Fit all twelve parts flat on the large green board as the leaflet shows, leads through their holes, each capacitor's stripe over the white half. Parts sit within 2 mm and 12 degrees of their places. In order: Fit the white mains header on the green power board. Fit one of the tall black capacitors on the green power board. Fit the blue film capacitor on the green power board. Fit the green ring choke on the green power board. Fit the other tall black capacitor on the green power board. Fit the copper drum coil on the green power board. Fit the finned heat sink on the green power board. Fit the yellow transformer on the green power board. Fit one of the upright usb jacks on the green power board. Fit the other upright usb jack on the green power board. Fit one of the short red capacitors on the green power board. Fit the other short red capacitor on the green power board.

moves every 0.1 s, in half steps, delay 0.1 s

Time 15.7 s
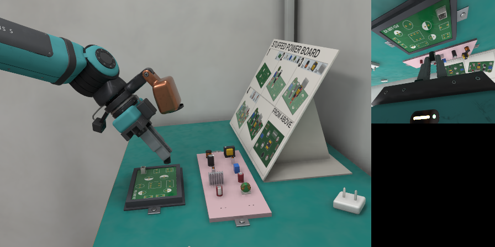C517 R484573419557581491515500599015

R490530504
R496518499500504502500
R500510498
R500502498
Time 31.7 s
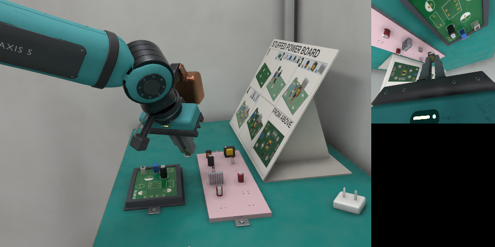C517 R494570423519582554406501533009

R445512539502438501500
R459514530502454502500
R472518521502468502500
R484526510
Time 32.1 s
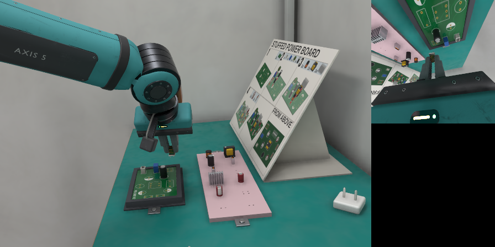C517 R485572429501582558400501500009

R490532504500492502500
R496532500
R498524498
hold
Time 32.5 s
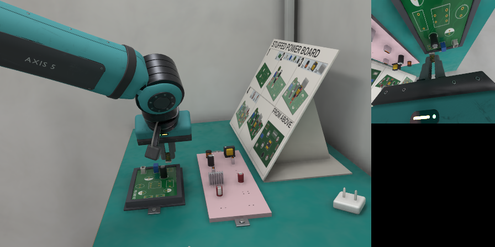C517 R484577430497582558400500495009

R498504498
hold
hold
hold
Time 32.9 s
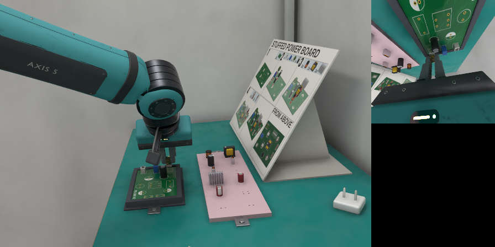C517 R484579430497582558400500495009

R498502500
R498504500
R498506500
R500506498
R500506498
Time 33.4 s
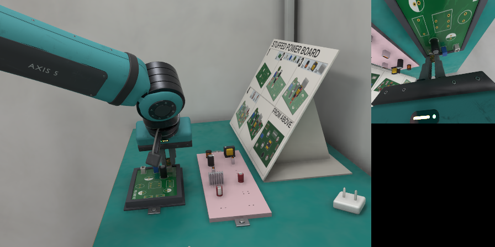C517 R484580430497582558400500495009

R500506498
R498506498
R498508498
hold
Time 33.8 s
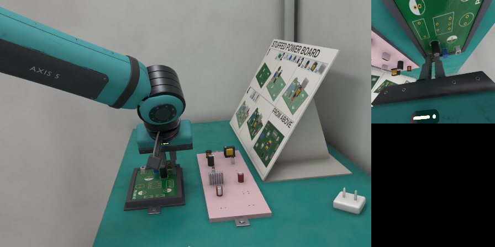C517 R484581430497582558400500495009

hold
hold
R498498500500500500505
hold
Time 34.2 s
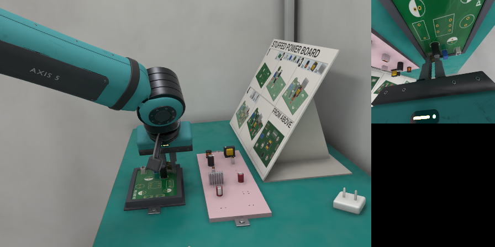C517 R484582430497582558400500495015

hold
hold
R500476498
R500456498
R500446498
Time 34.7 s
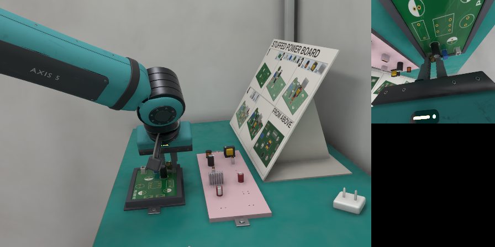C517 R484580430497582558400500495014

R502450500500502500500
R516462503500506500500
R538474508500512500514
R567486515502520500500
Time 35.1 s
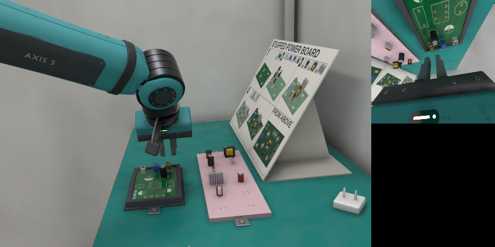C517 R485573430498582558400500497016

R592492520502528500500
R600502521502532498500
R595510521502530498500
R574520515502524498500
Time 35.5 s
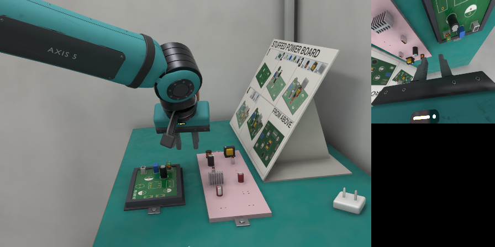C517 R500573434506581558401499512028

R552524511502516498500
R529518505
R513510502
hold
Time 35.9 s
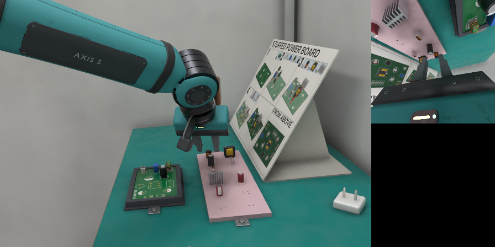C517 R509576436512581557402500521028

hold
hold
R498506498
R498516498
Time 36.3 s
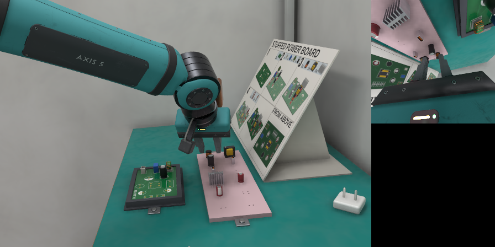C517 R509577436513581558402500521028

R498524498
R498524498
R500518498
R500512498
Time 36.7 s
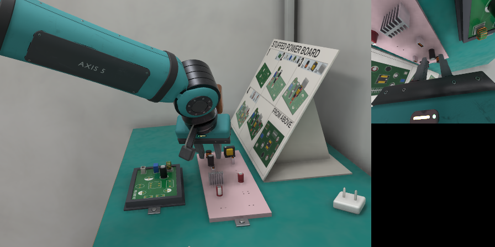C517 R509581436513581557402500521028

hold
hold
hold
R498498498500502500481
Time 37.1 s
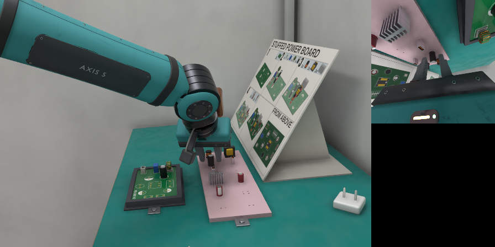C517 R509582435513581558402500521028

hold
hold
hold
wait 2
R500474500
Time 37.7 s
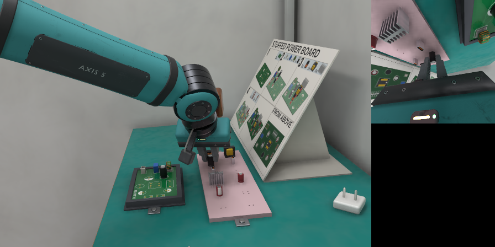C517 R509582435513581557402500522015

R498452498
R491434496500508500500
R482432492500520500500
R470448486500538500500
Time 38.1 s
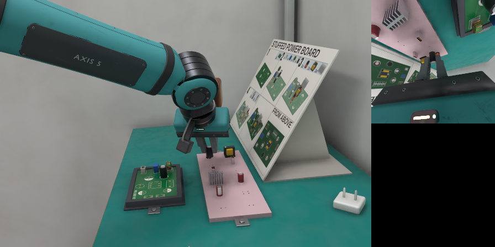C517 R508574435515581557403500526015

R460464482500552500500
R451480478500560500500
R449486476501564497500
R449490477501566497500
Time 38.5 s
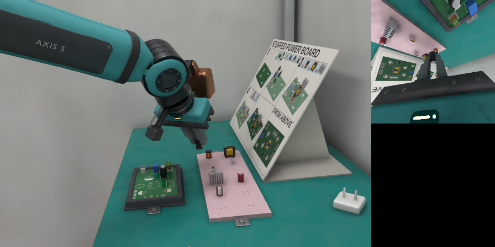C517 R501569432532581549416500554015

R450492478502564499500
R450494478500562500500
R451496478500562500500
R452498476500562500500
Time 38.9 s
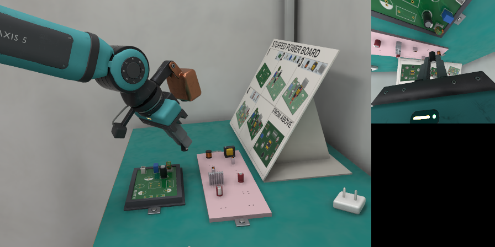C517 R493569428547581535441500580015

R449498475500566500500
R446498474500572500500
R443500474498576499500
R442502472499578497500
